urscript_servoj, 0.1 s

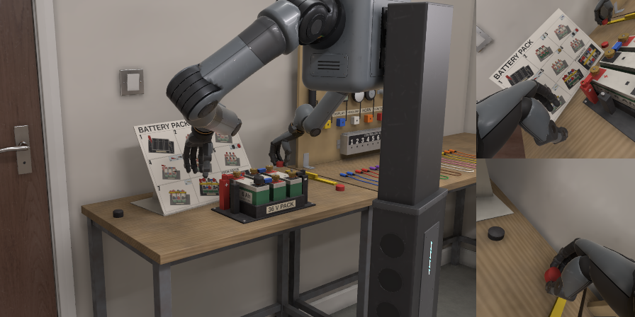R joints 42 64 -93 61 41 -1 62, 591 -491 55, 0 0 -100, 100 0 0, 25, tips 17 25 123, 25 67 125, 6 66 125, -14 61 121. L joints 26 56 -67 117 15 -47 52, 481 99 154, 1 0 -100, -87 50 -1, 45, tips 17 -16 124, 26 -77 125, 6 -78 124, -15 -77 121. Torso joints 838. Base. Camera -563 1270 538, 60 -77 -22, -79 -61 0
servoj([0.7308, 1.1106, -1.6298, 1.0567, 0.7200, -0.0177, 1.0798]) # right
rq_move(189) # right
set_thumb([0.017, 0.025, 0.123]) # right
set_index([0.025, 0.067, 0.125]) # right
set_middle([0.006, 0.066, 0.125]) # right
set_ring([-0.014, 0.061, 0.121]) # right
servoj([0.4480, 0.9852, -1.1627, 2.0483, 0.2661, -0.8218, 0.9012]) # left
rq_move(136) # left
set_thumb([0.017, -0.016, 0.124]) # left
set_index([0.026, -0.077, 0.125]) # left
set_middle([0.006, -0.078, 0.124]) # left
set_ring([-0.015, -0.077, 0.121]) # left
set_torso([0.838])
set_base([0.000, 0.000, 0.0000])

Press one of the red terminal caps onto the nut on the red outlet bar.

servoj([0.5731, 1.2369, -1.3624, 1.3600, 0.5017, -0.2133, 1.1594]) # right
rq_move(229) # right
set_thumb([0.018, 0.035, 0.122]) # right
set_index([0.025, 0.062, 0.124]) # right
set_middle([0.006, 0.062, 0.124]) # right
servoj([0.4495, 0.9864, -1.1622, 2.0486, 0.2688, -0.8215, 0.9004]) # left
rq_move(137) # left
set_index([0.026, -0.078, 0.125]) # left
